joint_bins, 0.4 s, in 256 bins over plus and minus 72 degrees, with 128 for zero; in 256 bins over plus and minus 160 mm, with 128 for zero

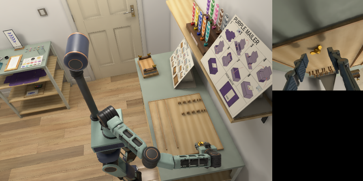R joints 60 95 80 57 -44 80 -96, 597 -147 49, 6 69 -72, -100 9 0, 54. Torso joints 423. Base. Camera 220 -791 1399, 1 68 -73, 98 -14 -12

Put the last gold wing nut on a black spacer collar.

109 124 124 108 123 145 108 45 128 128 128 128
